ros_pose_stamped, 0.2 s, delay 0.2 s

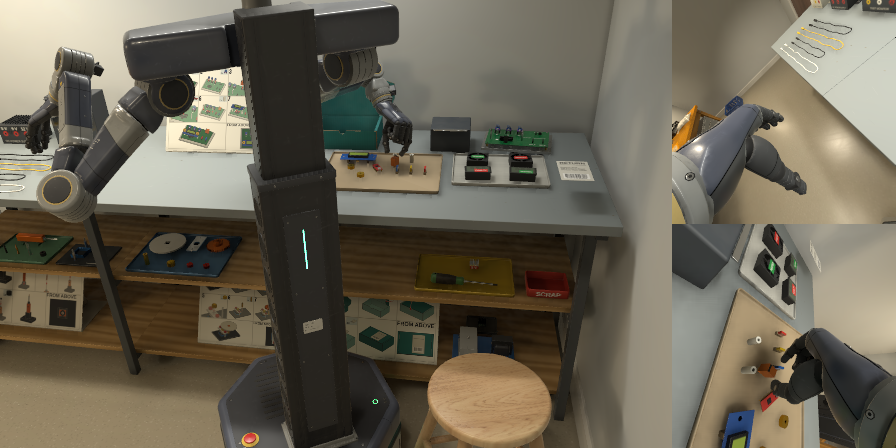R 262 -396 857, -22 28 -93, -79 -61 0, 19, tips 15 23 124, 15 70 125, 7 43 74, -10 40 66, -22 39 59. L 273 471 1027, 0 0 -100, -58 -82 0, 96, tips 15 12 123, 21 -106 124, 4 -106 125, -13 -107 122, -28 -104 102. Base. Camera -1222 242 1545, 83 -25 -50, -32 -95 -6
right_pose: {position: {x: 0.2622, y: -0.3958, z: 0.8569}, orientation: {x: -0.881, y: 0.436, z: 0.164, w: 0.080}}
right_gripper: {position: 0.0185}
right_thumb: {thumb_x: 0.0153, thumb_y: 0.0231, thumb_z: 0.1241}
right_index: {index_x: 0.0149, index_y: 0.0701, index_z: 0.1253}
right_middle: {middle_x: 0.0067, middle_y: 0.0431, middle_z: 0.0737}
right_ring: {ring_x: -0.0098, ring_y: 0.0403, ring_z: 0.0660}
right_little: {little_x: -0.0215, little_y: 0.0393, little_z: 0.0590}
left_pose: {position: {x: 0.2728, y: 0.4709, z: 1.0266}, orientation: {x: -0.953, y: 0.302, z: -0.001, w: 0.002}}
left_gripper: {position: 0.0960}
left_thumb: {thumb_x: 0.0150, thumb_y: 0.0120, thumb_z: 0.1231}
left_index: {index_x: 0.0211, index_y: -0.1057, index_z: 0.1242}
left_middle: {middle_x: 0.0040, middle_y: -0.1062, middle_z: 0.1253}
left_ring: {ring_x: -0.0125, ring_y: -0.1069, ring_z: 0.1215}
left_little: {little_x: -0.0281, little_y: -0.1044, little_z: 0.1022}
base: {forward: 0.0000, left: 0.0000, turn_left: 0.000}

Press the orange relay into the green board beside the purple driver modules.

right_pose: {position: {x: 0.2619, y: -0.3970, z: 0.8559}, orientation: {x: -0.881, y: 0.436, z: 0.164, w: 0.080}}
right_gripper: {position: 0.0183}
right_thumb: {thumb_x: 0.0151, thumb_y: 0.0228, thumb_z: 0.1244}
right_index: {index_x: 0.0148, index_y: 0.0698, index_z: 0.1253}
right_middle: {middle_x: 0.0066, middle_y: 0.0432, middle_z: 0.0732}
right_ring: {ring_x: -0.0098, ring_y: 0.0404, ring_z: 0.0657}
right_little: {little_x: -0.0214, little_y: 0.0394, little_z: 0.0588}
left_pose: {position: {x: 0.2728, y: 0.4705, z: 1.0268}, orientation: {x: -0.953, y: 0.302, z: -0.001, w: 0.002}}
base: {forward: 0.0000, left: 0.0001, turn_left: 0.000}
